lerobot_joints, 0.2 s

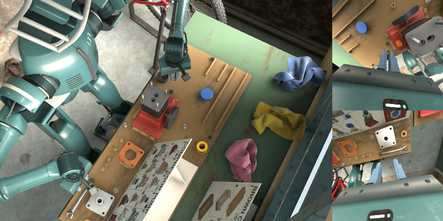R joints 93 86 -83 133 -82 97 -131, 303 -329 217, -1 0 -100, -2 -100 0, 32. L joints 110 50 -107 121 100 -82 23, 381 181 203, 1 0 -100, -72 -69 0, 6. Torso joints 386. Base. Camera 750 -527 1696, -20 35 -91, 87 48 -1
{"right_j1.pos": 93.3, "right_j2.pos": 86.2, "right_j3.pos": -83.4, "right_j4.pos": 133.4, "right_j5.pos": -82.4, "right_j6.pos": 97.2, "right_j7.pos": -131.2, "right_grip.pos": 29, "left_j1.pos": 110.0, "left_j2.pos": 49.5, "left_j3.pos": -107.2, "left_j4.pos": 121.3, "left_j5.pos": 99.7, "left_j6.pos": -81.6, "left_j7.pos": 22.9, "left_grip.pos": 6, "t1.pos": 386.0, "forward.pos": 0.0, "left.pos": 0.0, "turn_left.pos": 0.0}

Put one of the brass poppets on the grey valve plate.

{"right_j1.pos": 93.3, "right_j2.pos": 86.2, "right_j3.pos": -83.4, "right_j4.pos": 133.4, "right_j5.pos": -82.4, "right_j6.pos": 97.2, "right_j7.pos": -131.2, "right_grip.pos": 29, "left_j1.pos": 115.4, "left_j2.pos": 44.6, "left_j3.pos": -102.5, "left_j4.pos": 122.5, "left_j5.pos": 108.0, "left_j6.pos": -85.3, "left_j7.pos": 28.9, "left_grip.pos": 0, "t1.pos": 386.0, "forward.pos": -0.1, "left.pos": 0.0, "turn_left.pos": 0.0}
